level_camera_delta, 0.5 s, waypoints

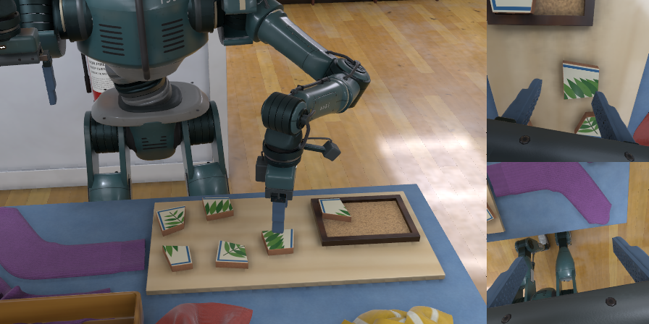R -401 468 921, 0 100 0, -99 0 -17, 110. L 63 667 848, -1 100 0, -15 0 -99, 65. Base. Camera 738, 0 55 84, 100 1 0

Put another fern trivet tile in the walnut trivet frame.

R500500500 L422511447499505499500 B500500500
